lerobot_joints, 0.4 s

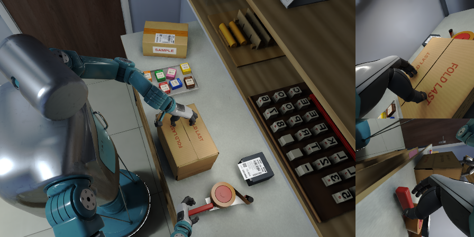R joints 28 71 -71 103 137 -8 -140, 392 -295 53, 64 0 -77, 0 100 0, 47, tips 15 16 124, 21 78 126, 4 78 125. L joints 51 20 -61 115 22 -96 57, 447 38 218, 1 -1 -100, -98 19 -2, 58, tips 15 -11 124, 21 -83 125, 4 -84 125. Torso joints 417. Base. Camera 229 -423 1161, 19 45 -87, 95 -32 4
{"right_j1.pos": 27.8, "right_j2.pos": 71.4, "right_j3.pos": -71.3, "right_j4.pos": 103.3, "right_j5.pos": 136.7, "right_j6.pos": -8.0, "right_j7.pos": -140.0, "right_grip.pos": 49, "right_thumb_x.pos": 15.1, "right_thumb_y.pos": 15.9, "right_thumb_z.pos": 124.4, "right_index_x.pos": 21.0, "right_index_y.pos": 77.9, "right_index_z.pos": 125.8, "right_middle_x.pos": 3.9, "right_middle_y.pos": 77.9, "right_middle_z.pos": 125.2, "left_j1.pos": 50.6, "left_j2.pos": 20.2, "left_j3.pos": -60.5, "left_j4.pos": 115.4, "left_j5.pos": 22.0, "left_j6.pos": -95.8, "left_j7.pos": 56.9, "left_grip.pos": 60, "left_thumb_x.pos": 14.8, "left_thumb_y.pos": -10.8, "left_thumb_z.pos": 124.4, "left_index_x.pos": 21.2, "left_index_y.pos": -83.0, "left_index_z.pos": 125.2, "left_middle_x.pos": 3.9, "left_middle_y.pos": -84.1, "left_middle_z.pos": 125.1, "t1.pos": 417.1, "forward.pos": 0.0, "left.pos": 0.0, "turn_left.pos": 0.0}

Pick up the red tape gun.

{"right_j1.pos": 27.4, "right_j2.pos": 66.3, "right_j3.pos": -69.1, "right_j4.pos": 96.1, "right_j5.pos": 136.1, "right_j6.pos": -11.1, "right_j7.pos": -141.0, "right_grip.pos": 48, "right_thumb_x.pos": 15.0, "right_thumb_y.pos": 16.2, "right_thumb_z.pos": 124.5, "right_index_x.pos": 21.0, "right_index_y.pos": 78.0, "right_index_z.pos": 125.7, "right_middle_x.pos": 4.3, "right_middle_y.pos": 77.9, "right_middle_z.pos": 125.7, "left_j1.pos": 49.8, "left_j2.pos": 20.4, "left_j3.pos": -61.2, "left_j4.pos": 114.9, "left_j5.pos": 21.2, "left_j6.pos": -94.8, "left_j7.pos": 57.0, "left_grip.pos": 65, "left_thumb_x.pos": 17.8, "left_thumb_y.pos": -7.7, "left_thumb_z.pos": 124.4, "left_index_x.pos": 21.3, "left_index_y.pos": -83.2, "left_index_z.pos": 125.2, "left_middle_x.pos": 3.9, "left_middle_y.pos": -87.1, "left_middle_z.pos": 126.1, "t1.pos": 416.6, "forward.pos": -0.1, "left.pos": 0.0, "turn_left.pos": 0.0}
